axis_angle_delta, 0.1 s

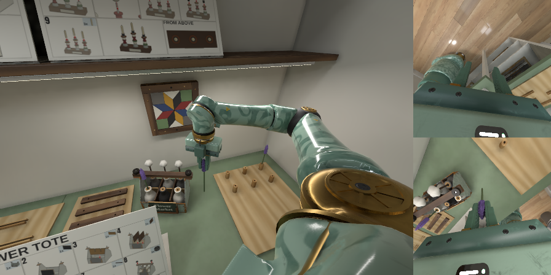R 381 -323 1087, 1 0 -100, -89 -46 0, 14. L 343 557 1014, 0 1 -100, 100 6 0, 48. Base. Head -45 34. Camera 106 -63 1465, 59 -59 -56, -71 -71 0

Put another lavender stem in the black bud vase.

right position: 2.6 4.5 0.7; rotation: 0.67 -0.60 0.44 0.2; gripper: 0.9
left position: 0.0 0.0 0.0; rotation: -0.88 -0.48 0.08 0.1
base: 0.0 0.0 0.0
head: 0.1 0.0
